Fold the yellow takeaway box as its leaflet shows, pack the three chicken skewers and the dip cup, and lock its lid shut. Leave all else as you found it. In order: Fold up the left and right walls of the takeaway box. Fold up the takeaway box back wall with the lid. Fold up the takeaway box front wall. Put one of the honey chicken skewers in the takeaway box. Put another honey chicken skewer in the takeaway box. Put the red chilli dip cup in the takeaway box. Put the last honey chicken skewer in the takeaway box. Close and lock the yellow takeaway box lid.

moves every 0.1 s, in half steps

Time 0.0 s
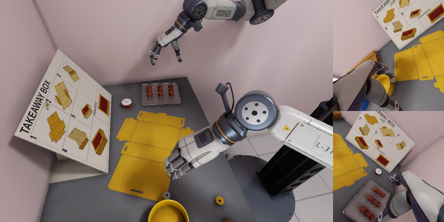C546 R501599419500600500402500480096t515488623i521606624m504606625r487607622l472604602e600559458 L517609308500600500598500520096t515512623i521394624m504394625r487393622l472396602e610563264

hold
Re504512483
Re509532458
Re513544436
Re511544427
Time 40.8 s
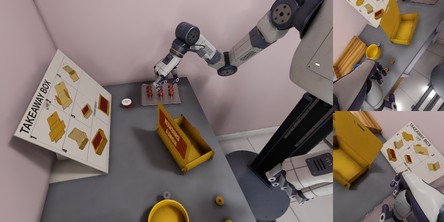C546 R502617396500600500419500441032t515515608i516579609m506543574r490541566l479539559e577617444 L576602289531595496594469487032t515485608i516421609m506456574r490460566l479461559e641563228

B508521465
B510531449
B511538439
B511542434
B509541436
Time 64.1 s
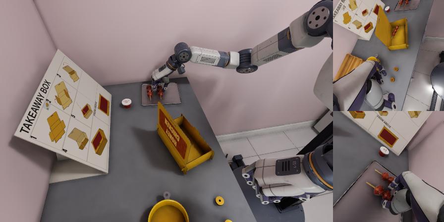C546 R494645426500600500400500491009t515530624i515564625m506544568r490540560l479539555e598610438 L561602286528595486586469458032t515485608i516421609m506456574r490460566l479461559e604563208

R500452500
R499430497m500500497r500501498l500501498
R502420489501496498500
R510426468501490496500
R519444440503484492500m500501498r500501499l500501499
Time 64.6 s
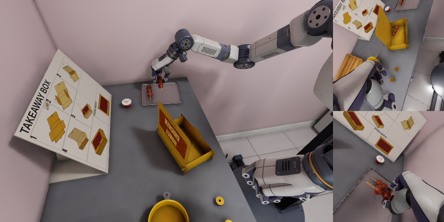C546 R494628424501600501401501488009t515530624i515564625m506544564r490541557l479540552e595605442 L561602286528595486586469458032t515485608i516421609m506456574r490460566l479461559e604563208

R526470416504478491500e479500488
R530492404505474489500
R531502398504472488500r499501499l500501499
R531502398505472489500
R533504396505472489500
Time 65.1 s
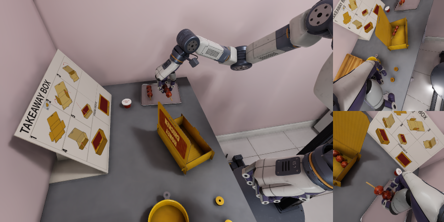C546 R503625400509599506406511466009t515530624i515564625m506545562r490542556l478542551e589606437 L561602286528595486585469458032t515485608i516421609m506456574r490460566l479461559e604563208

R533504396504472488500
R531502398504472488500
R533502396504472488500
R533502396505472489500
R534502397505472489500
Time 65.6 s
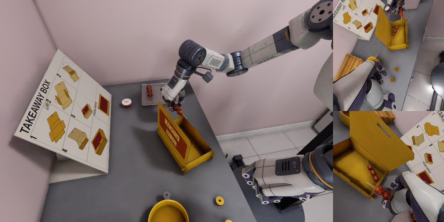C546 R512626373516598514419522445009t515530624i515564625m506545562r490542556l478542551e580608427 L561602286528595486585469458032t515485608i516421609m506456574r490460566l479461559e604563208

R533502399505472489500
R531502402504474488500
R524502422504480491500
R519502445502486494500
R509500472499492497500
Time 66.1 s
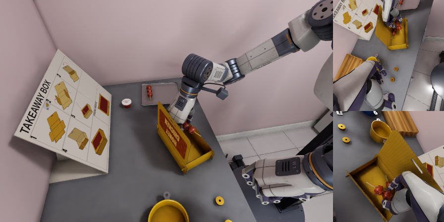C546 R519626353521595522434530432009t515530624i515564625m506545562r490542556l478542551e572609414 L561602286528595486585469458032t515485608i516421609m506456574r490460566l479461559e604563208

hold
R500500500
hold
R500504500
R500518500
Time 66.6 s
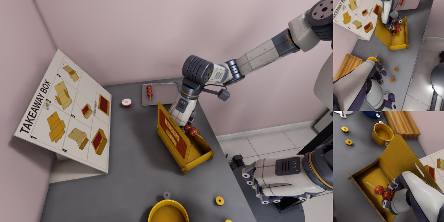C546 R520626350521595522435530430009t515530624i515564625m506545562r490542556l478542551e572609413 L561602286528595486586469458032t515485608i515421609m506456574r490460566l479461559e604563208

R501534503
R501544503
R499546502
R500546500e519514496
R500544500
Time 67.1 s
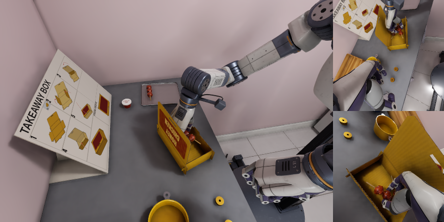C546 R520637351521595522435531430009t515530624i515564625m506545562r490542556l478542551e576612414 L561602286528595486586469458032t515485608i516421609m506456574r490460566l479461559e604563208

R501542498500500500500
R500536500t501510497i501490497
R500522500t500504499i500497499
Rt500499500i500501500
Rt500497500i500503500
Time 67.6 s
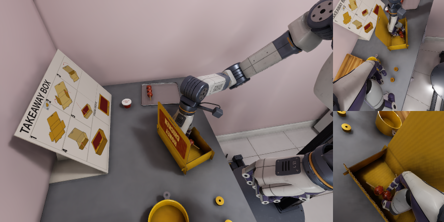C546 R520644351521595522435531430011t515529624i515565625m506545562r490542556l478542551e579614414 L561602286528595486586469458032t515485608i515421609m506456574r490460566l479461559e604563208

Rt500497500i500504500
Ri500504500
R500500500
Ri500504501
hold
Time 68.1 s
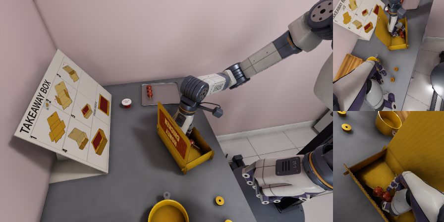C546 R520644351521595522435531430015t515526624i515567625m506545562r490542556l478542551e579614414 L561602286528595486586469458032t515485608i516421609m506456574r490460566l479461559e604563208

hold
R500474500i500504501
R500446500
R497422501t500499500i500501500m500499503r500499502l500499502
R494416508t501493500i500504499m500499507r500499504l500499503
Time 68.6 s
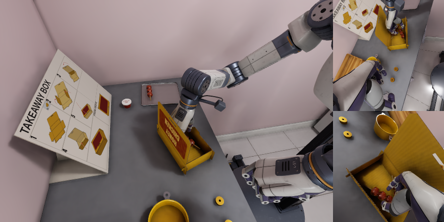C546 R520635351521595522435530430017t515526624i515571626m506544563r490542556l478542551e576612413 L561602286528595486585469458032t515485608i515421609m506456574r490460566l479461559e604563208

R478430536499504502500t501484500i500512499m500499509r501497505l501498505
R458454568498510503500t500486500i500512500r500499506l501499503
R447478592497514505500m500500505l501498504
R441490600497514505500r500501503
R438496601498514506500r500500502l501499503
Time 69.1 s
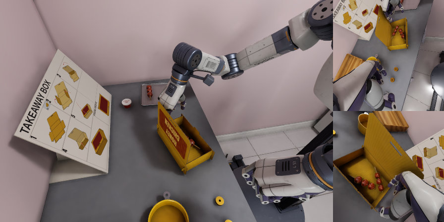C546 R511624365520596519430527434037t515511624i515583625m506543573r490540564l479539557e573606422 L561602286528595486586469458032t515485608i515421609m506456574r490460566l479461559e604563208

R434496596497516508500r500500502l500500502
R423496583496520509500
R411496570495524511500
R400496557494528513500
R395498547493530514500
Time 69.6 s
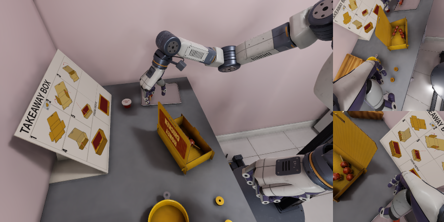C546 R488623388515598510416518449038t515510624i515583625m506543574r490540566l478539560e570600426 L561602286528595486586469458032t515485608i516421609m506456574r490460566l479461559e604563208

R391498542493530514500
R392498540493530514500
R395506540494528515500
R405518539495524514500
R431532533499514509500
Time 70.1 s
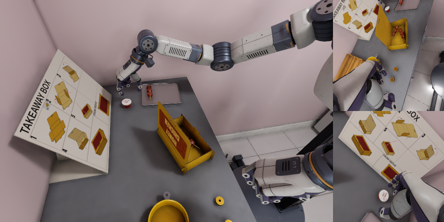C546 R460624398505600501404505471038t515510624i515584625m506543574r490540566l478539560e559593418 L561602286528595486586469458032t515485608i515421609m506456574r490460566l479461559e604563208

R459538520499506504500
R483528510
R494512501
hold
hold
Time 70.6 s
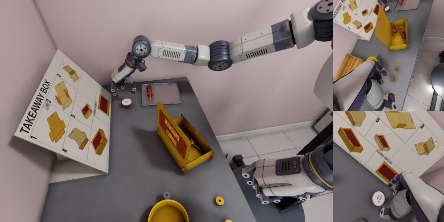C546 R454629401504600501404504474038t515510624i515584625m506543574r490540566l478539560e556591416 L561602286528595486586469458032t515485608i515421609m506456574r490460566l479461559e604563208

R500520500
R500540500
R502554501
R500554500t500501500i500499500
R500550500t500506500i500495500m500500499r500500499l501500499
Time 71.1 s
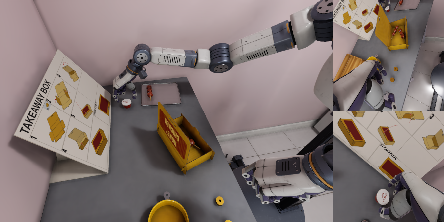C546 R455639401504600501404504474038t515510624i515583625m506543574r490540566l478539560e557593414 L561602286528595486586469458032t515485608i516421609m506456574r490460566l479461559e604563208

R501540498t500501500i500499500m500500501r500500501l501500500
R500522500t500506500i500494500m500500499r500500499
R500508500t500499500i500501500m500500501r500500501
hold
Rt500504500i499495500
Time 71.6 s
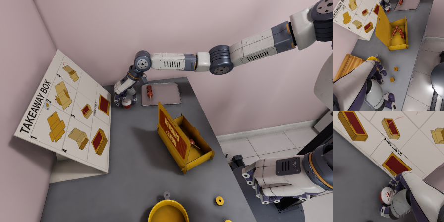C546 R455644401503600501404503474034t515513624i515581625m506543574r490540566l479539559e557594413 L561602286528595486586469458032t515485608i516421609m506456574r490460566l479461559e604563208

Rt500505500i500495500
Ri500495500
Rt500504500i500494500
Rt500504500
Rt500504500i500495500
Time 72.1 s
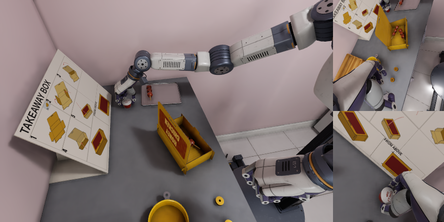C546 R455644401503600501404503474023t515520624i515572626m506543574r490540566l479539560e557594413 L561602286528595486586469458032t515485608i516421609m506456574r490460566l479461559e604563208

Rt500501500
Rt500506499i501492498m500500498r500500498l500500499
Rt501512498i502487497m500500497r500500497l500500497
Rt501514497i502486496m500500497
Rt501515497i502486497m500500497r500500497l501500497
Rm500500497r500500497
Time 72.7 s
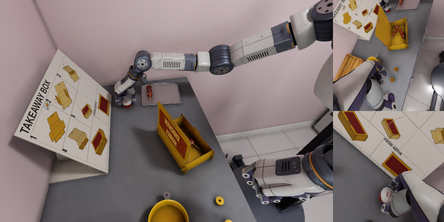C546 R455644401503600501404504474020t515521624i516570625m506543571r490540563l479539557e557594413 L561602286528595486586469458032t515485608i515421609m506456574r490460566l479461559e604563208

Rm500500497r500500497l501501498
Ri501485496m500500497r500500497l500500498
hold
R500496500m500500497r500501497l500500498
R500476500
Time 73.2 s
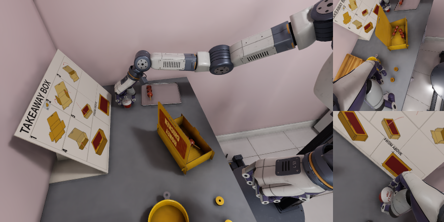C546 R455644401503600501404504474020t515521624i515570625m507543567r490540559l479539554e557594413 L561602286528595486586469458032t515485608i516421609m506456574r490460566l479461559e604563208

R500452500m500500497l500501498
R503430499m500501498r499501498
R511420495
R536430483
R561448471m500501499r500502499l500501499
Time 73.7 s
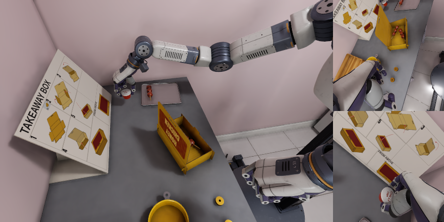C546 R458627400503600501404503474021t515521624i515570625m507544564r490542556l478540551e559594418 L561602286528595486585469458032t515485608i516421609m506456574r490460566l479461559e604563208

R583472460
R593488457
R601498453
R601500453
R599500451
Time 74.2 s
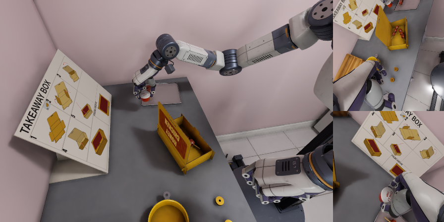C546 R481623389503600501404503474021t515521624i515570625m506545563r490543556l478541551e574605425 L561602286528595486585469458032t515485608i515421609m506456574r490460566l479461559e604563208

R595500446
R587502434
R574504420
R564506410
R556506408
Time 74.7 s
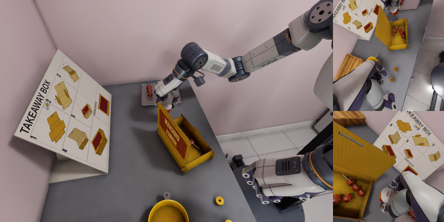C546 R503624371503600501404503474021t515521624i515570625m506545563r490543556l478541551e583612423 L561602286528595486586469458032t515485608i515421609m506456574r490460566l479461559e604563208

R553508405
R553508405
R553506405
R552504407
R553506405
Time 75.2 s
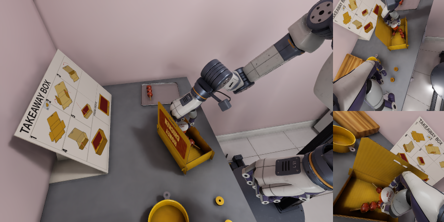C546 R517625347503600501404503474021t515521624i515570625m506545563r490543556l478541551e584618409 L561602286528595486585469458032t515485608i515421609m506456574r490460566l479461559e604563208

R551506409
R540504428
R528502449
R515502474
hold
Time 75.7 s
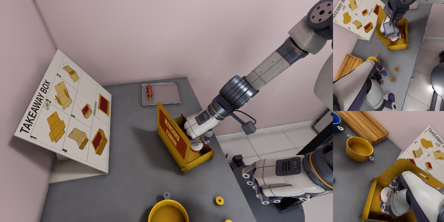C546 R526626331503600501404503474021t515521624i515570625m506545563r490543556l478541551e585621397 L561602286528595486586469458032t515485608i516421609m506456574r490460566l479461559e604563208

R500500500
hold
R499502502
R499516502
R500534500
R500544500
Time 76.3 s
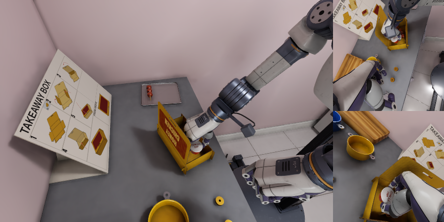C546 R526630331503600501404504474021t515521624i515570625m506545563r490543556l478541551e587622398 L561602286528595486586469458032t515485608i516421609m506456574r490460566l479461559e604563208

R500544500
R500544500
R500544500t499514497l500501500
R502540501
R502532501t500510498i502489498
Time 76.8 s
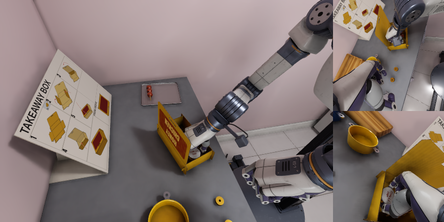C546 R526641331504600501404504474021t514521624i515570625m506545563r490543556l478542551e592623401 L561602286528595486586469458032t515485608i515421609m506456574r490460566l479461559e604563208

R501520498t501503500i501496500l500499500
Rt501499500i500501500
R500500500t501497500i500503500
Rt501495500i500505500
Rt500492500i500509500m500499505r500498504l501499503
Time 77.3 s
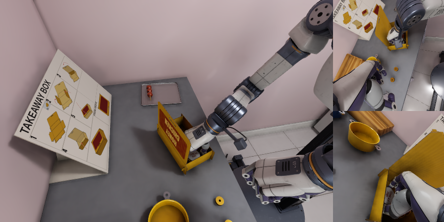C546 R526643331503600501404504474026t515518624i515574626m506545563r490543556l477541551e593624401 L561602286528595486586469458032t515485608i515421609m506456574r490460566l479461559e604563208

Rt500495500i500507500m500499506r500499503
Ri500504500m500500506r500498507l501499506
Rm500500506r500499504l501499504
Rm500499505r500500504l500500502
Rm500499504r500500502l500500502
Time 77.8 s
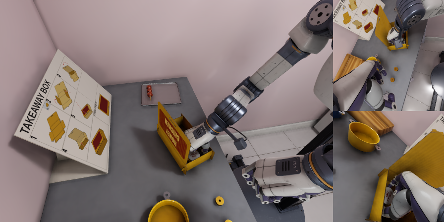C546 R526643331503600501404504474034t515513624i515581626m506544572r490541563l478539557e593624401 L561602286528595486586469458032t515485608i516421609m506456574r490460566l479461559e604563208

Rr500500502
Rr500500502
Rr500500502l501500502
Rr500499501
R500496500r500499501
R500476500
R500450500
